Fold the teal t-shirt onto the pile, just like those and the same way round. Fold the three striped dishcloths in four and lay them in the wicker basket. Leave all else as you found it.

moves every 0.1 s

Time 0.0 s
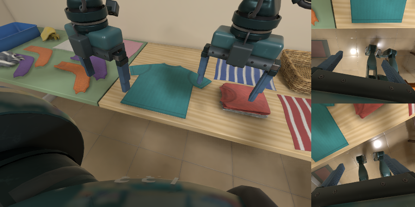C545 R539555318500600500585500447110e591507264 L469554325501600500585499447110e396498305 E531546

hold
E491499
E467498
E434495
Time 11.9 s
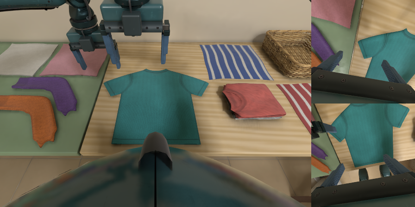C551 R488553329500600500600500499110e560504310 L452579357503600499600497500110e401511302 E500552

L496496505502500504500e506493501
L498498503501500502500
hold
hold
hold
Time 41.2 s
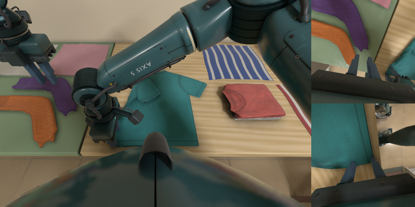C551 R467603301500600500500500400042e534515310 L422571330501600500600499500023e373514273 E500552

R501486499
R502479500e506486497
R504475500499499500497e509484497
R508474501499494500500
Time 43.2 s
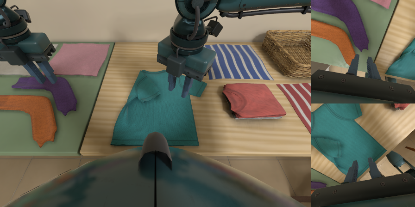C551 R515569318499600500581500442029e588506302 L422571330501600500600499500023e373514273 E500552

R537496511500484500497
R539496511500484500500
R540496511500483500500e529506481
R541496511500483499500
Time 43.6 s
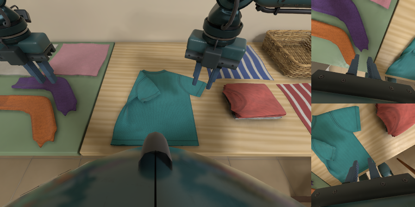C551 R531567323499600500593501463026e602510295 L422570330501600500600499500023e373514273 E500552

R542497511500483499500
R542498511500484500500
R540498510500485500497
R536498509500487500497
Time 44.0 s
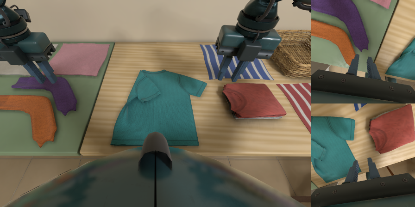C551 R549566327499600500599501486025e612514286 L422570330501600500600499500023e373514273 E500552

R530499508500489499500
R523500506500492499500
R516500504500494500500e505500493
R508500502
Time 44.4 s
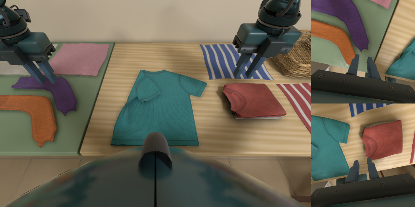C551 R559565330499600500600501499023e617516281 L422570330501600500600499501023e373514273 E500552

hold
R500501500500500499500
hold
L501500499
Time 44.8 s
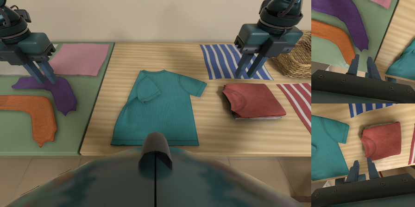C551 R560566330500600500600500500023e617516281 L422571330501600500600499501023e374514273 E500552

L508500495
L516500490
L528502483500501501500
L536504477e508492510
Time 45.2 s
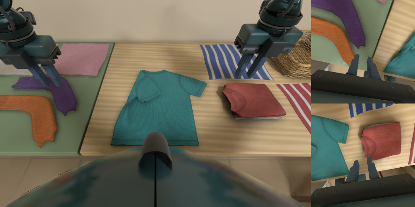C551 R560566330500600500600500500023e617516281 L429571326500600500600500500023e375513275 E500552

L539505475e510488511
L538507476
L536509477
L534511478
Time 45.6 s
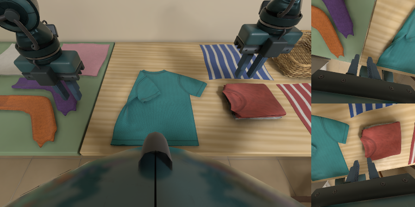C551 R560566330500600500600500500023e617516281 L445574315499600500600501500023e380509281 E500552

L532512479
L530513480
L527514482
L525516483e519495518
